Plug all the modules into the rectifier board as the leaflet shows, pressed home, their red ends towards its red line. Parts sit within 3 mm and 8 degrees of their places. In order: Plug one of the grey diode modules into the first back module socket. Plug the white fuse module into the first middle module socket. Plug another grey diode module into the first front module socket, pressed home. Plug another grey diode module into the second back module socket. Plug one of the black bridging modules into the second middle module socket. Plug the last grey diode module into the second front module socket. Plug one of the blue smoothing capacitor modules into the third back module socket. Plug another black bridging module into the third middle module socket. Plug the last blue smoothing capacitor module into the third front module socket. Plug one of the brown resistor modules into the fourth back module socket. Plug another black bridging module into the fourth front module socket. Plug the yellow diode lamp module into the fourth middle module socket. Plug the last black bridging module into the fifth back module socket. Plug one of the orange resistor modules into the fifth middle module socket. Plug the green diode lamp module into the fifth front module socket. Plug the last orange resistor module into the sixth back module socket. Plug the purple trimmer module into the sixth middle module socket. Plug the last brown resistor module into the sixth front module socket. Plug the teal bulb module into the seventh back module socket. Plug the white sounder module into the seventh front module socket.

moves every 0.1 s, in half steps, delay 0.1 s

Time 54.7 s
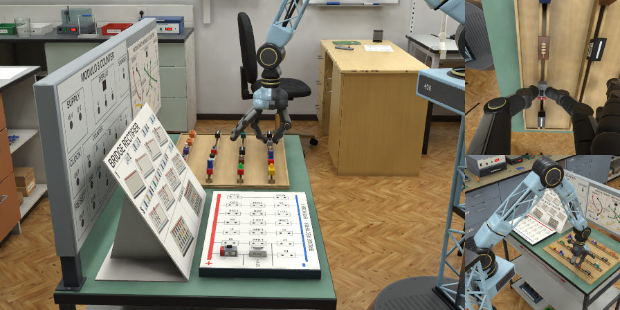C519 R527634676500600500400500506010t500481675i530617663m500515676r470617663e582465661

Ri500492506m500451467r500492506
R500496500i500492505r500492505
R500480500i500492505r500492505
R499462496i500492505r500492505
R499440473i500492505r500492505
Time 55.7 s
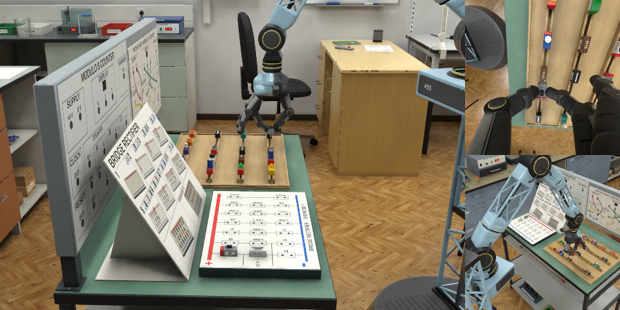C519 R527618654500600501400500494010t500481675i530596675m500515676r470600675e591453647

R501498382498470498500
R499500382498468498500
R499500384500468500500
R499500382500466500500
R501500382500464500500
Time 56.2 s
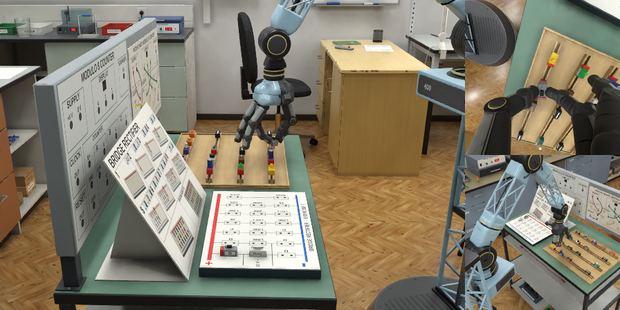C519 R527617623501600501406501466010t500481675i530594676m500515676r470599675e590453632

R501500384498464498500
R501500384498464498500
R499500382500464500500
R499502382500462500500
R501500380500462500500
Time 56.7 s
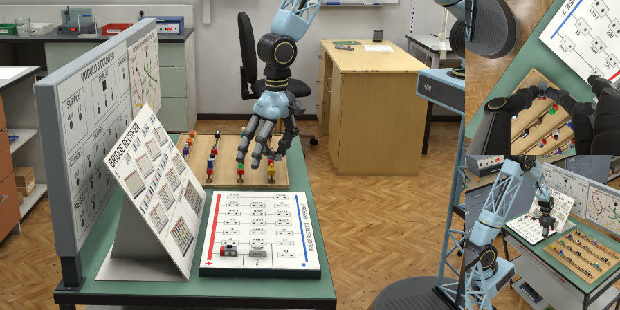C519 R527618592501600502423502436010t500481675i530594676m500515676r470599675e588456619

R501500384500462500500
R501500382500462500500
R501502382500464500500
R499500382498464500500
R501500384500464500500
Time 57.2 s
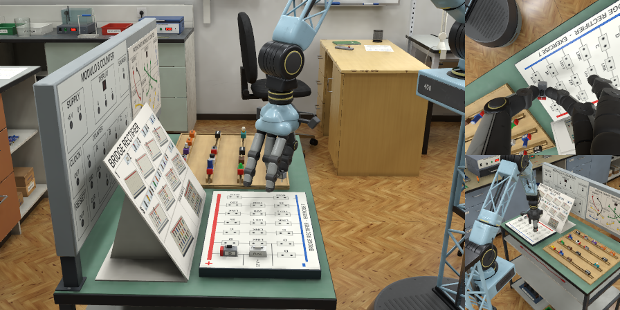C519 R527618561501600503449503414010t500481675i530594676m500515676r470599675e586461605

R499500384500464500500e486532455
R499502382500466500500
R499500384500468500500
R501500384500470502500
R501502382500470502500
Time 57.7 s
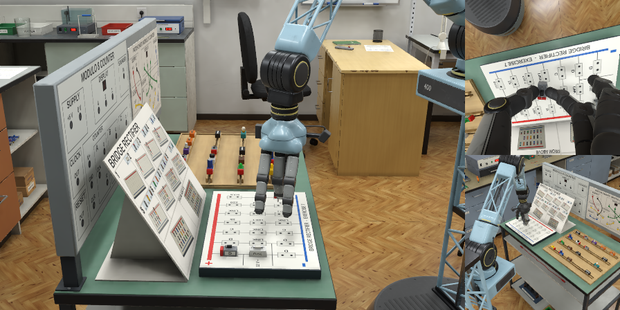C519 R527618531500600504477504403010t500481675i530594676m500515676r470599675e583470591

R501508382498472500500
R500516386498476500500
R500530396500482502500
R502542411500488502500
R502548443
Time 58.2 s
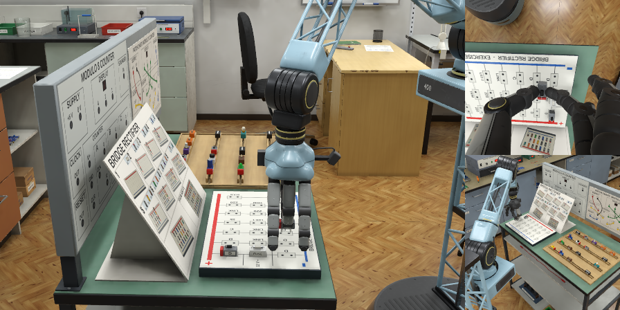C519 R527623502500600504496504400010t500481675i530594676m500515676r470599675e581485575

R500544478
R498526498
R500508502
hold
hold
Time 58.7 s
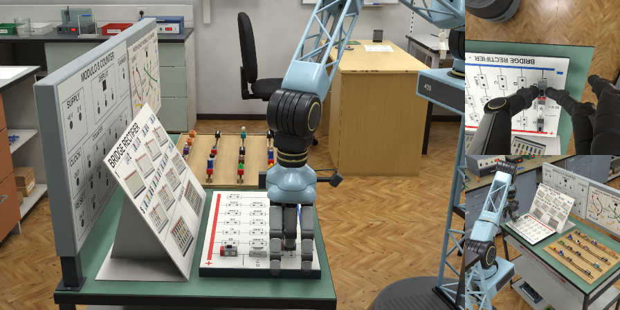C519 R527630499499600504497504400010t500481675i530594676m500515676r470599675e580490572

hold
hold
R498502500
R498506498500500498500
R498512498
R500518500
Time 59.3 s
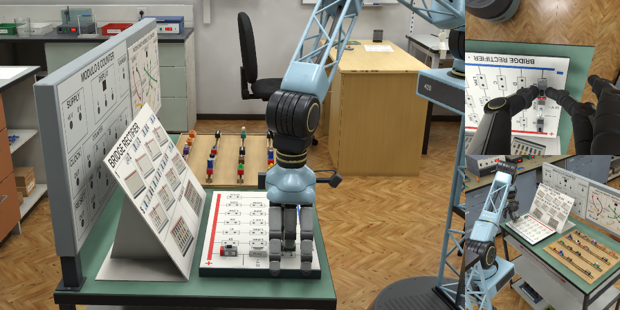C519 R527631499500600504497504400010t500482675i530594676m500515676r470599675e579492572

R500524502
R500538502
R500548502
R502556502
R501556504
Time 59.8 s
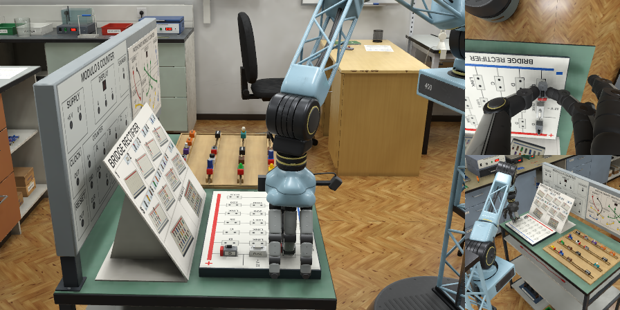C519 R527634499500600504497504400010t500483673i530594676m500516676r470599675e578494571

R500530502
R500502502
hold
R500504500500500500500
hold
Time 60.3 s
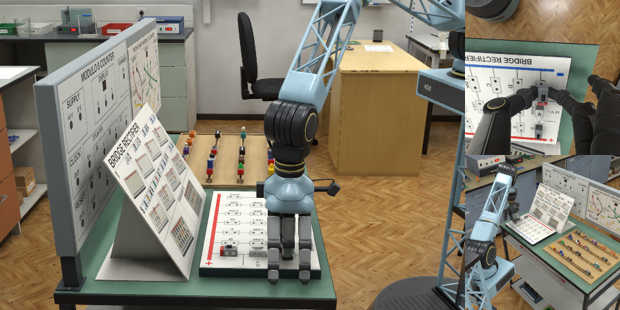C519 R526635499500600504497504400010t500482674i530594676m500516676r470599675e578494571

hold
hold
R500500502
R502496502
R500490500
hold
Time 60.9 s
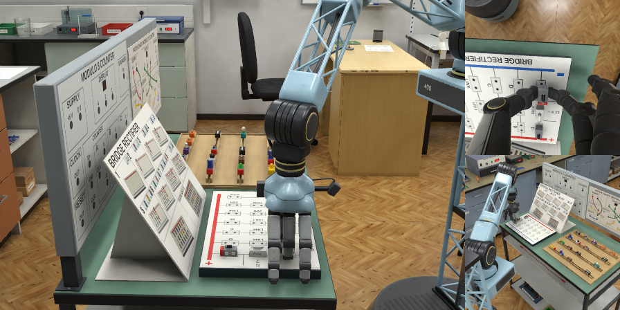C519 R527634499500600504497504400010t500482674i530594676m500516676r470599675e578494571

Rm500450466
hold
hold
R502480500
R501462506
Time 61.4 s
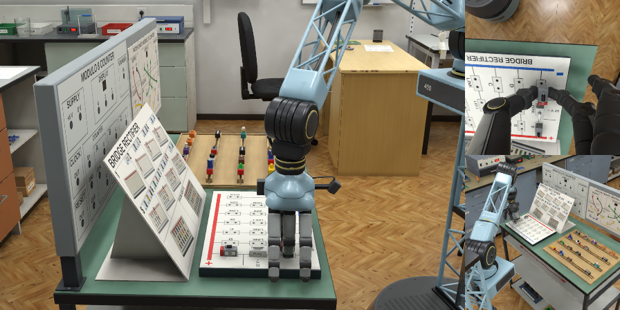C519 R527632499500600504497504400010t500482674i530594676m500516676r470599675e579493571

R500446535500502500500
R500448567500506500500
R499458595500514500500
R500476612498522500500
R499490618498526498500
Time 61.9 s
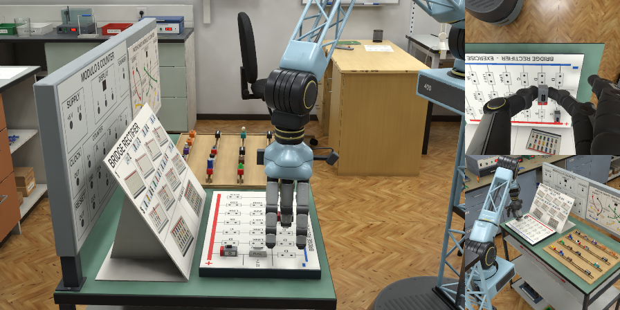C519 R527621517499600503487503401010t500482674i530594676m500516676r470599675e581477583

R501496618500528498500
R501498618500530500500
R501500618500532500500
R501498618500534500500
R499500618500534500500
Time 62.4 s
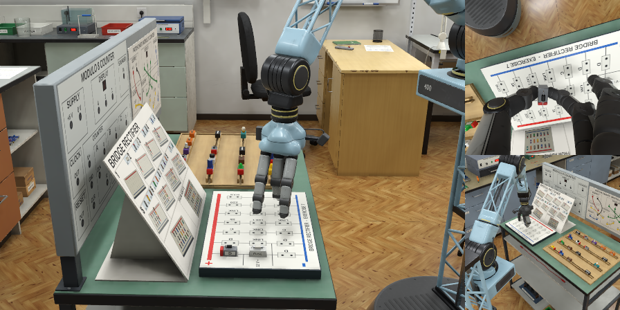C519 R527621548500600502460502408010t500482674i530594676m500516676r470599675e584466598

R501498616500534500500
R501500618498536500500
R501498618498536500500
R501500620500538500500
R501500618500538500500
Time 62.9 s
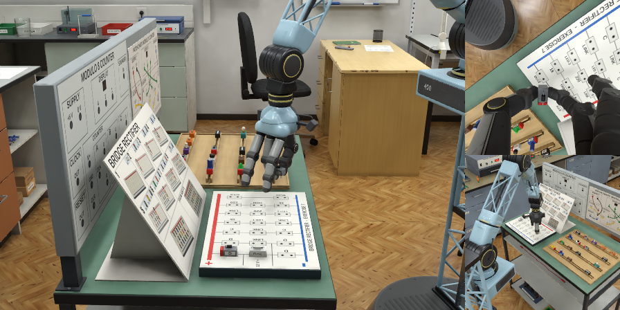C519 R527621579500600500433500426010t500482674i530594676m500516676r470599675e586459613

R501500616500538500500
R501498618500538500500
R501500618500536500500
R501500616500536500500t500533483m500450465
R499500616502536502500
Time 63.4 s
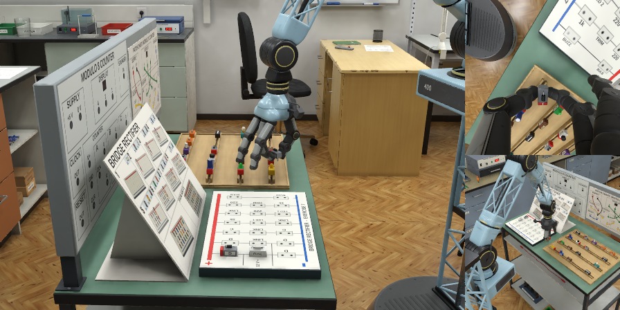C519 R527621609500600499412499453010t500482674i530594676m500516676r470599675e588455627

R501498618502536502500
R501500616500534500500
R501500618500534500500
R501502618502532502500
R501500616502530502500
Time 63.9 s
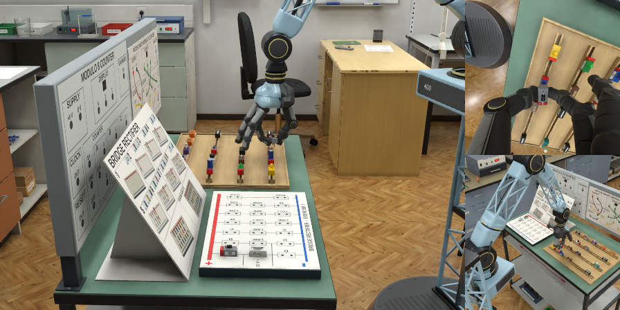C519 R527621640498600500402498483010t500482674i530594676m500516676r470599675e589454640

R501502616500530502500
R501508616500528500500
R502518614502524500500
R500536602502516500500
R501550586500510502500
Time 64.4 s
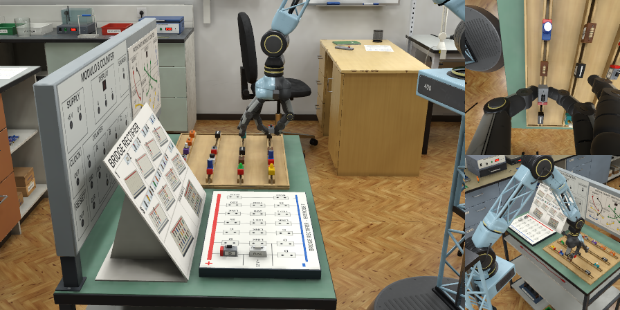C519 R527625670497600501400497505010t500482674i530594676m500516676r470599675e587457655

R501554551
R500544520
R500526498
hold
hold
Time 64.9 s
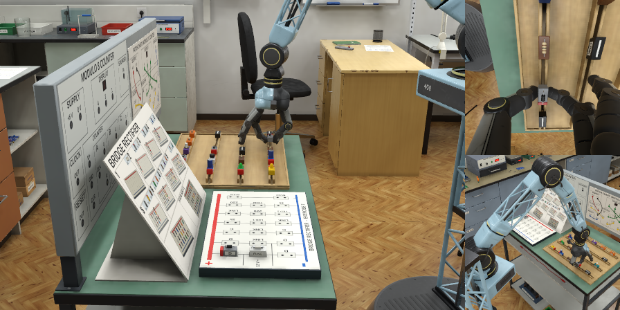C519 R527634676497600500400497507010t500482674i530594676m500516676r470599675e583464661

hold
hold
R500500500
hold
R500502502500500498500
R498508502501500496500
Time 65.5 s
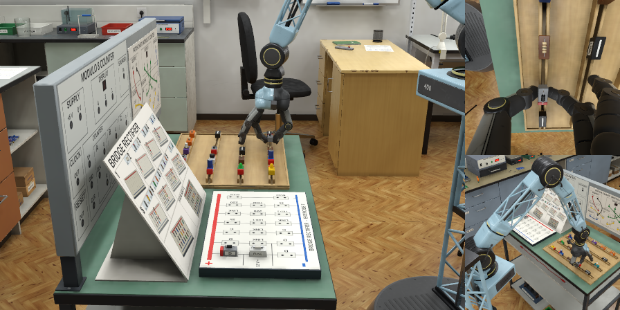C519 R527634677497600500400497507010t500482674i530594676m500516676r470599675e582464661

R498514500
R500518500
R502520500
R502516500
hold
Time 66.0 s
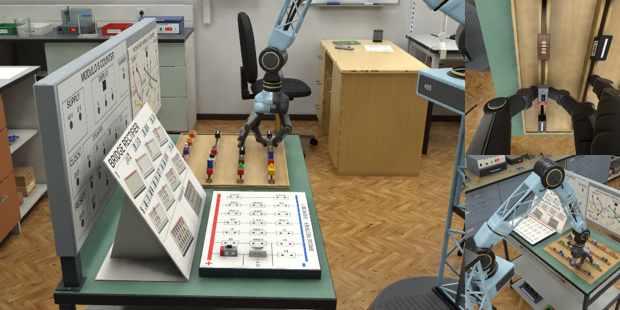C519 R527637677497600501400497507010t500482674i530595675m500516676r470600675e581466662

R500510500
hold
hold
R500506500t500517493i500500501m500471486
R500504500t500501500i500500501m500499500
R500506500t500499500i500499500m500500501
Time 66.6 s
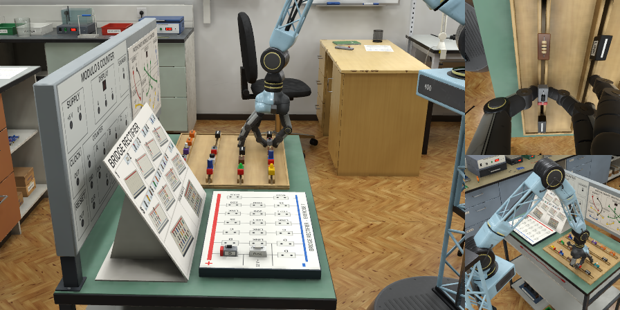C519 R527637677496600501400496507012t500481674i530596675m500517677r470600675e581466662

Ri500500499m500500499
Rt500500499m500499499
R500500500t500499499i500501500m500500499r500502499
R500488500t500495500i500503499m500505500r500505497
R500476500t500488501i500514493m500511500r500512492
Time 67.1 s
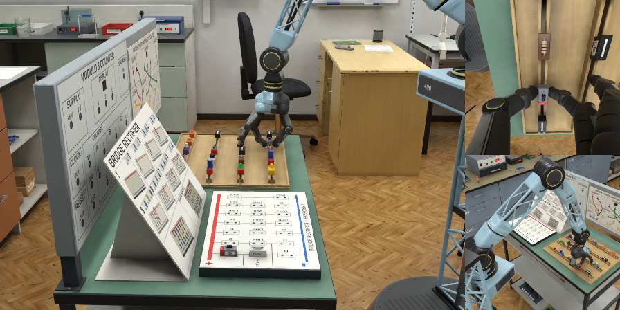C519 R527637677497600501400497507018t500478674i530598674m500520677r470602674e581466661

R500468500499500496500t500485501i500521488m500514500r500515490
R500466500499500496500t500489501i500516490m500511501r500515489
R498466502i500513491m500506501r500513490
R498470502500498498500i500508493r500509493
R500482500i500506495
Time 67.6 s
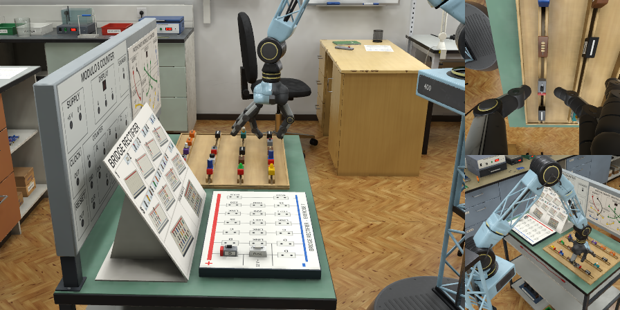C519 R527628677499600500400499507045t500465675i530622659m500533678r470622659e585461660

R500492500i500502498r500502498
Ri500505496
Rr500501499
R500504500t500501500i500503497m500498500
R500516502t500504500m500495500
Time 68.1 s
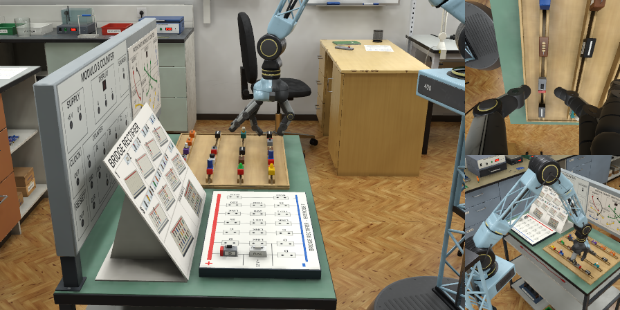C519 R527628677500600500400500506045t500465675i530625657m500533678r470622659e585461660

R502528502t500508500m500492500
R502532502t500510500m500490500r500502498
R502528500t500511500m500489500
R500516500t500511500m500488500
Rt500502500m500495499r500502498
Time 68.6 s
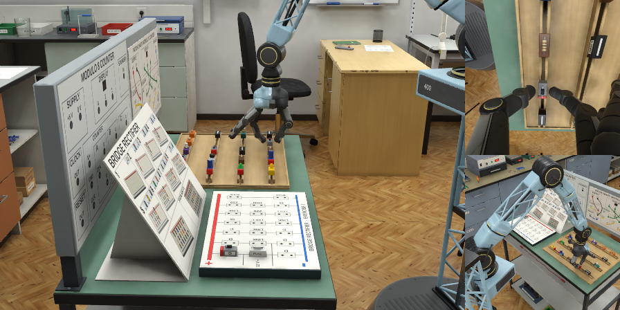C519 R527634677500600500400500506019t500477675i530624657m500519678r470622659e582465661

Rt500514495i500495504m500477490r500499500
Rt500527487i500493506m500460476r500497503
Rt500537480i500492506m500450466r500494505
Ri500492506m500452467r500493505
Ri500492506m500451467r500493505
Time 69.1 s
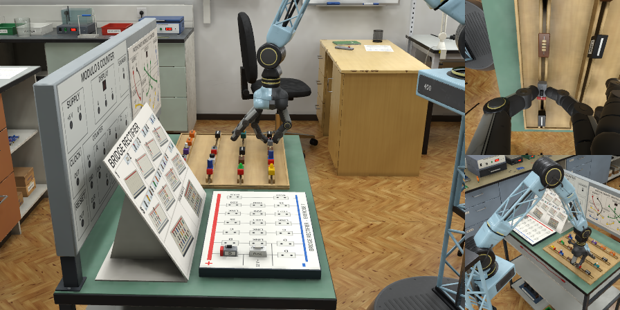C519 R527634677500600500400500506010t500481675i530616664m500515676r470615665e582465661

Ri500492505r500494504
R500498498i500492505r500493505
R500482498i500492505r500492505
R501462494i500492505r500494503
R508446469i500492505r500499501
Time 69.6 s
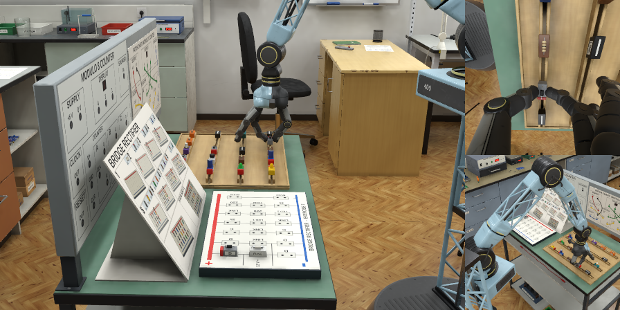C519 R527631677500600500400500506010t500481675i530604672m500515676r470604672e584462660

R518444436498496498500i500492504r500497501
R521456408500488498500
R524474392500480498500i500496502r500502499
R525488387500474498500
R523494384498472498500
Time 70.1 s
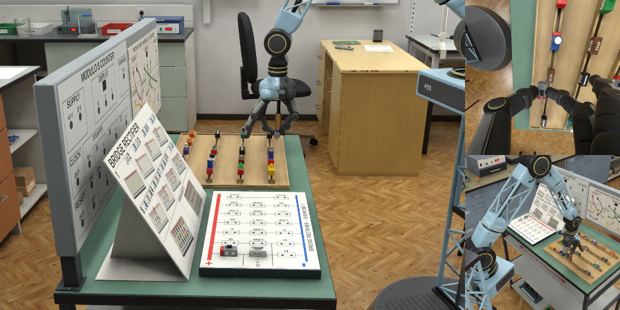C519 R532621654500600500400500493010t500481675i530596676m500515676r470603674e591453646

R519498386498472498500e507490452
R517500385500470498500e503494452
R515500383500468500500e501496447
R515500383498466500500
R513500382498466498500
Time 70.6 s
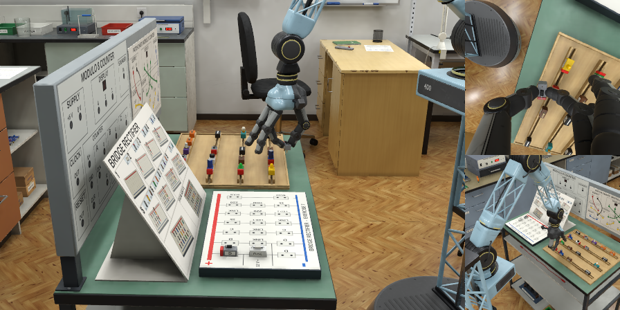C519 R537621623501600501406501466010t500481675i530595676m500515676r470606672e592451632

R509500386500466498500
R507500383500464498500
R505500383500462500500
R503500385498462500500
R501500382498462500500
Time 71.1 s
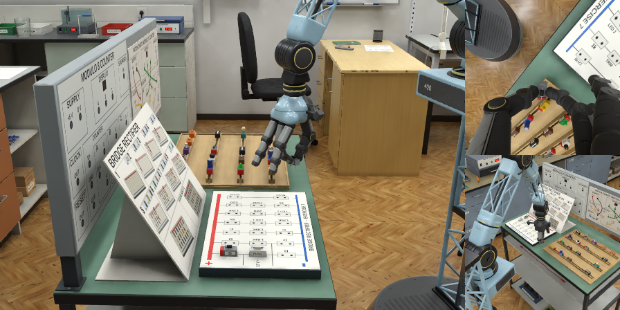C519 R539621593502600502423502437010t500481675i530595676m500515676r470606672e591453618

R499500382500464498500
R497500384500464500500
R493500383500464500500
R492500385500462500500
R490500384500464500500
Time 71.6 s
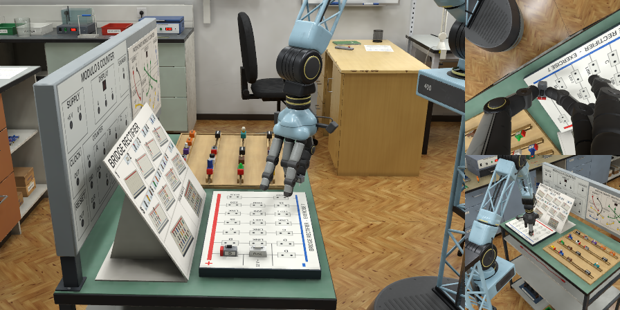C519 R538621562502600503448504415010t500481675i530595676m500515676r470606672e589459603

R487500384500466500500
R485500383500466500500
R484502385500466500500
R482502385500470500500
R480502387500472502500
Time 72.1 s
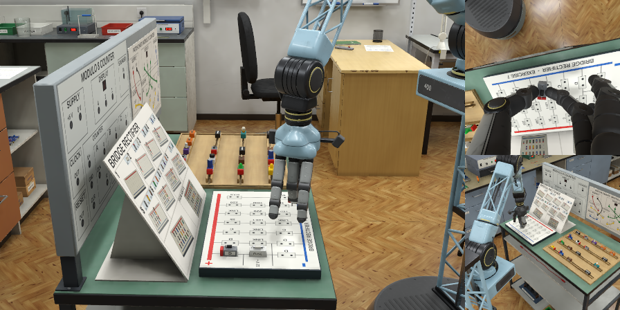C519 R534621531502600505476505403010t500481675i530595676m500515676r470606672e585469590

R476504384498472502500
R476508388498474500500
R475518394500480500500
R476528406500488502500
R485536438500494502500
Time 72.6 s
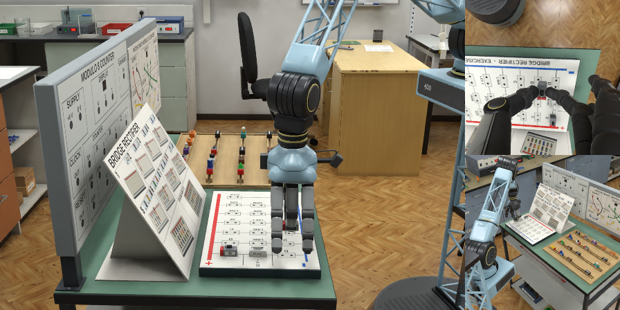C519 R528624503501600505496505400010t500481675i530595676m500515676r470606672e580486575

R493536472
R497524495498500502500
Rt500535480i500499500m500452468
hold
hold
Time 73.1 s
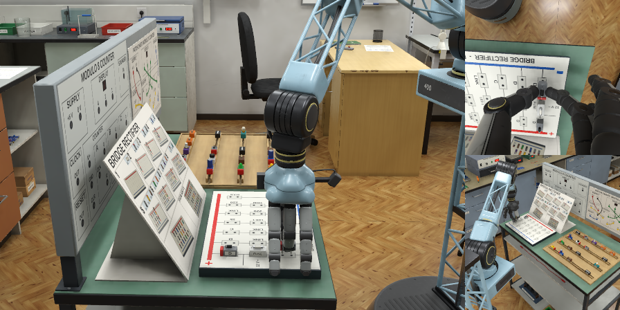C519 R527629499500600505497505400010t500481674i530594677m500515676r470606672e579491571

R500502502496500499500
R500506502494500501500
R500512502
R502516500
R500516500
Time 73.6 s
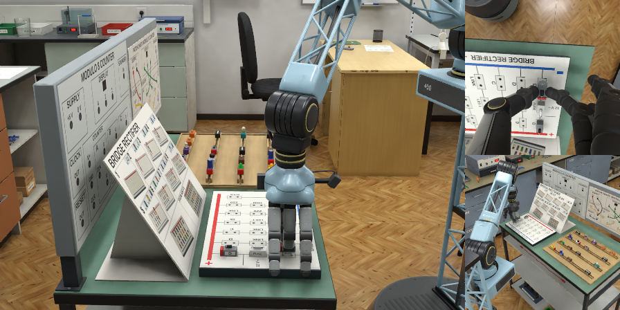C519 R527631499500600502497502400010t500482674i530594676m500515676r470606672e579491572

R500516500
hold
hold
hold
R498516500
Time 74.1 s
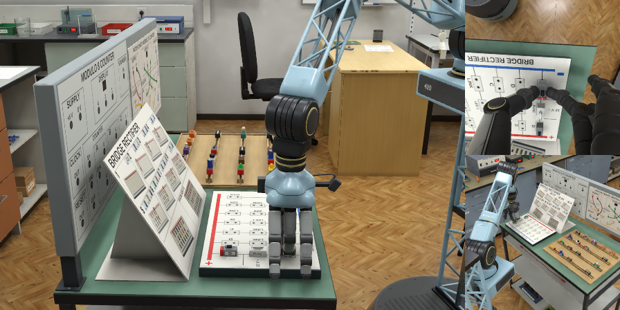C519 R527633499500600502497502400010t500482674i530594676m500516677r470606672e578492572

R498524500
R500534500t500532482m500450465
R500542500
R500544500
R500540500
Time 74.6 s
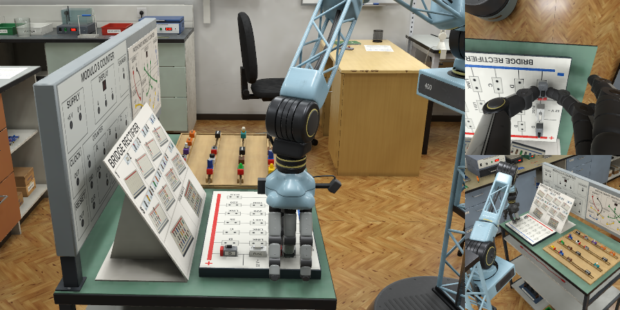C519 R527634499499600501497501400010t500482672i530594676m500515675r470606672e578493572

R500522502m500450468
R500506502
R500504502
hold
hold
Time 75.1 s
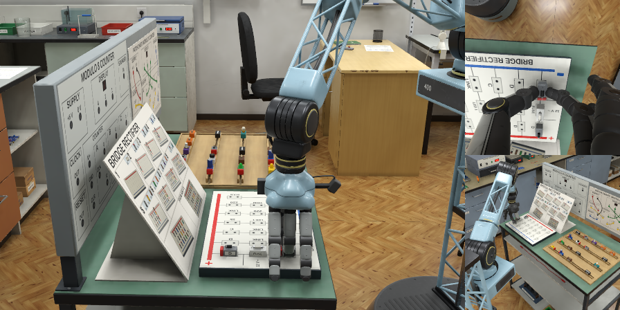C519 R527633499500600501497501400010t500482673i530594676m500515676r470606672e578492572

R500504500t500518493m500472487r500501499
Rt500501500m500499500r500501500
R500502500t500499500m500500501r500501500
R500500500m500501500
R500496500t500500499
R500490500t500500499m500500499
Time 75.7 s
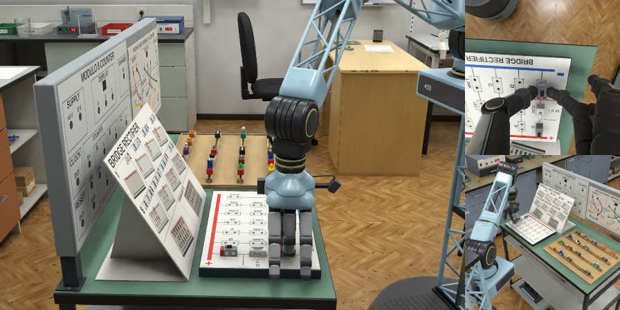C519 R527633499500600502497502400016t500479674i530594676m500518677r470606672e578492572

R500484500t500496500i500502499m500504500r500502499
R500480500t500490501i500515492m500510500r500508494
R500486500t500490502i500517491m500510501r500511492
Rt500494502i500517490
Ri500515489m500503501r500511491
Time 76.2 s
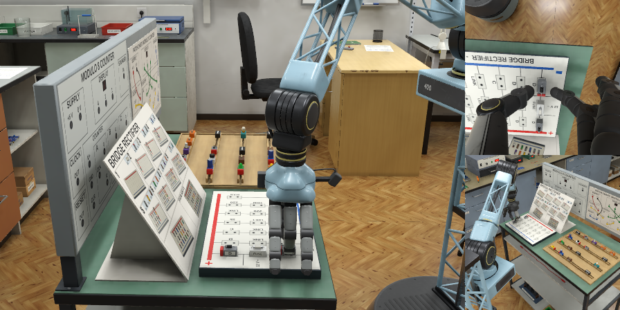C519 R527630499500600502497502400034t500470675i530610668m500527677r470615665e579490573

Ri500513490r500509492
Ri500510492m500500501r500508493
R500504502t500504500m500496500
R500508502
R500508502498502500500t500504500m500495500
